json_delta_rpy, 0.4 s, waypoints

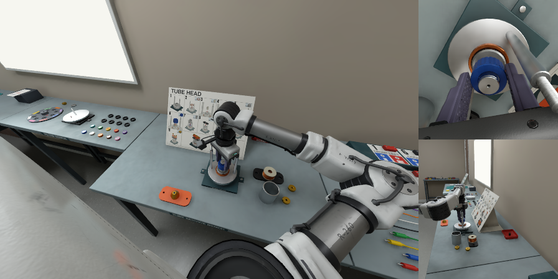R 576 158 95, 0 -1 -100, 48 88 -1, 42. Base. Camera 243 39 544, 65 35 -68, 47 -88 0

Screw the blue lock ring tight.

{"arm": {"position": {"x": 2.1, "y": 1.5, "z": 0.0}, "rotation": {"roll": 0.4, "pitch": -0.3, "yaw": -43.0}, "grip": 0.29}, "base": {"forward": 0.0, "left": -0.1, "turn_left": 0.0}}
